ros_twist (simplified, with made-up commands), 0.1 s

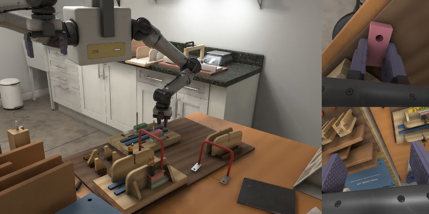R 466 -398 519, 0 0 -100, 0 100 0, 94. L 272 230 30, -8 11 -99, 77 64 1, 24. Base. Camera 1436 -668 698, -74 56 -36, 60 80 3

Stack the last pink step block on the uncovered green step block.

right_twist: {linear: {x: 0.000, y: 0.000, z: 0.000}, angular: {x: 0.00, y: 0.00, z: 0.00}}
right_gripper: {position: 0.094}
left_twist: {linear: {x: 0.000, y: 0.001, z: 0.099}, angular: {x: 0.00, y: 0.00, z: 0.00}}
left_gripper: {position: 0.000}
cmd_vel: {linear: {x: 0.000, y: 0.000}, angular: {z: 0.00}}
